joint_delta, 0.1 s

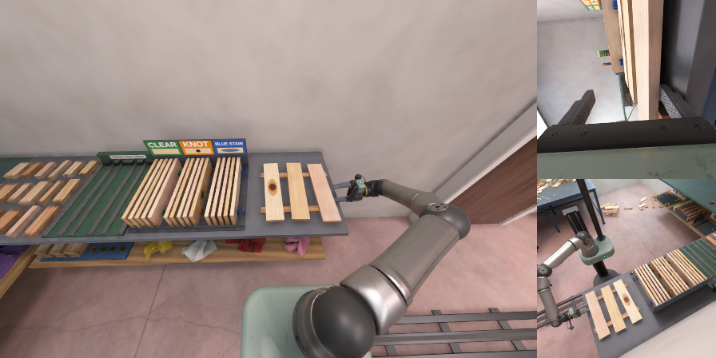R joints 63 83 44 69 17 92 -39, 518 -176 61, -3 99 -14, 0 -14 -99, 96. Torso joints 579. Base. Camera 11 148 739, 67 -2 -74, -3 -100 0

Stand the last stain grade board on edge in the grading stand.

R500494501522503481498500
